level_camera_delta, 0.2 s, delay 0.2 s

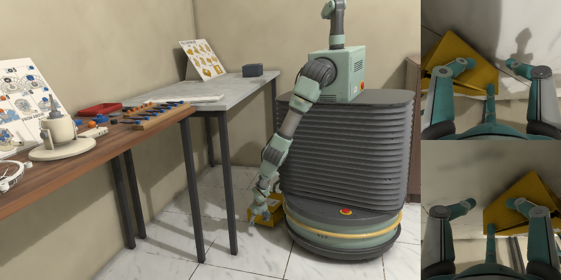R 341 958 1820, -44 89 -7, -46 -29 -84, 61, tips 0 -39 146, 33 20 147, -33 19 147. L 160 959 1571, -7 89 44, -66 29 -70, 61, tips 0 38 147, 33 -20 147, -33 -20 146. Base. Camera 1029, -3 30 95, 100 10 0

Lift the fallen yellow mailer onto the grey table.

R493499493499502501508t500500500i500512499m499506501 L507499510501498500508t500500500i499486499m499494501 B397500499
